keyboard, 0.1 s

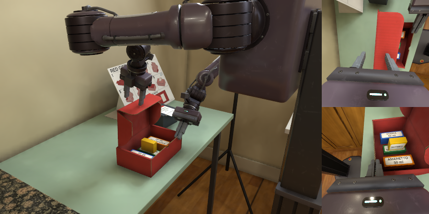R 79 556 1019, -40 64 -66, -86 0 52, 3. L -97 386 1003, -12 95 28, 83 25 -50, 58. Base. Camera 632, 1 39 92, 100 -1 0

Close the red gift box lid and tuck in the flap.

R> a15 w7 q1 x3 L> a14 w4 q1
